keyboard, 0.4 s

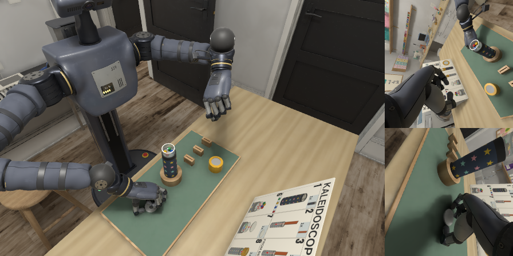R -130 722 339, 18 92 -34, 89 0 47, 30, tips 16 16 107, 16 78 108, 7 44 74, -10 40 66, -21 39 59. L 91 454 507, 36 91 -22, 52 0 85, 10, tips 17 -29 107, 17 -65 108, 7 -43 74, -10 -40 66, -22 -39 59. Camera 730, 1 70 71, 100 -1 0

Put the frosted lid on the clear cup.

R> x10 thumb 0 7 -1 index 0 -8 0
